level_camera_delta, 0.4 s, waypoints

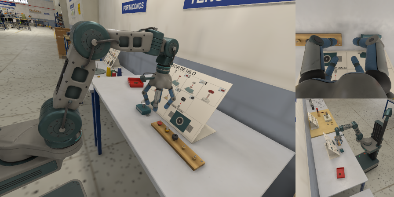R 82 306 574, 0 100 0, 23 0 97, 68, tips 0 -43 157, 44 0 158, 0 44 157, -44 0 157. Base. Camera 415, 5 44 90, 99 -12 0

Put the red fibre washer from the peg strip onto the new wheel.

R523553463500500500501t500500500i500500500m500501500r500500500 B500500500
